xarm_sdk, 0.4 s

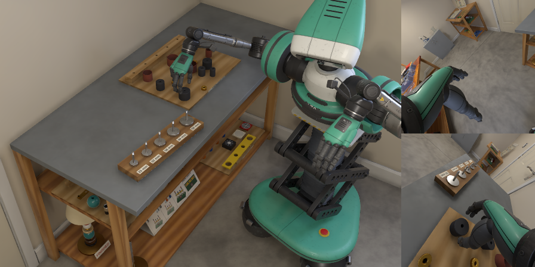R 311 -528 73, 0 0 -100, 97 26 0, 62, tips 15 8 124, 23 86 125, 6 85 125, -10 40 66, -21 39 60. L 441 250 308, 0 0 -100, -100 0 0, 96, tips 15 12 123, 21 -106 124, 4 -106 125, -13 -107 122, -28 -104 102. Base. Camera 1440 750 1337, -52 -54 -67, -73 69 1
right.set_servo_cartesian([310.6, -528.0, 73.2, 179.9, 0.2, 105.1])
right.set_gripper_position(552)
right.move_thumb(15.0, 8.2, 124.3)
right.move_index(23.3, 85.7, 125.4)
right.move_middle(6.2, 85.4, 125.3)
right.move_ring(-9.9, 40.1, 65.8)
right.move_little(-21.2, 38.6, 59.6)
left.set_servo_cartesian([440.6, 249.7, 308.3, 180.0, 0.0, -90.0])
left.set_gripper_position(850)
left.move_thumb(15.1, 12.0, 123.1)
left.move_index(21.1, -105.7, 124.2)
left.move_middle(4.0, -106.2, 125.3)
left.move_ring(-12.5, -106.9, 121.5)
left.move_little(-28.1, -104.4, 102.2)
base.move(0.0, 0.0, 0.0)

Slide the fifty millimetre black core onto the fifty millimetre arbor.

right.set_servo_cartesian([309.8, -527.2, 43.6, 180.5, 0.4, 105.1])
right.move_thumb(15.0, 8.6, 124.3)
right.move_index(23.3, 85.3, 125.4)
right.move_middle(6.2, 85.3, 125.3)
right.move_ring(-10.0, 41.0, 66.1)
right.move_little(-21.0, 38.6, 59.6)
left.set_servo_cartesian([440.7, 249.8, 308.2, 180.0, 0.0, -90.0])
base.move(0.1, 0.1, 0.0)
